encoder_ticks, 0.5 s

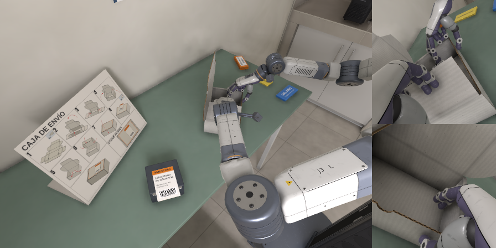R joints 38 20 -49 84 43 -57 13, 588 -13 59, -6 18 -98, 84 54 5, 60, tips 19 29 123, 24 106 124, 8 101 127, -9 39 63, -21 39 59. L joints 51 61 -72 106 80 -31 -17, 521 179 120, 14 -18 -97, -58 78 -23, 57, tips 15 -11 124, 24 -85 125, 6 -82 125, -10 -40 66, -21 -39 59. Torso joints 811. Base. Camera 185 711 764, 49 -45 -75, -68 -73 0
2485,2271,1486,3004,2532,1404,2200,60,19,29,123,24,106,124,8,101,127,-9,39,63,-21,39,59,2625,2737,1231,3257,2964,1700,1857,57,15,-11,124,24,-85,125,6,-82,125,-10,-40,66,-21,-39,59,811,0,0,2048

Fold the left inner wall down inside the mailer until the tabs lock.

2485,2259,1482,2951,2573,1409,2172,57,19,31,124,23,106,124,8,101,127,-9,40,65,-21,39,59,2654,2581,1203,3150,2782,1518,2048,22,15,-20,125,24,-71,125,6,-69,125,-10,-40,66,-21,-39,59,810,0,0,2048
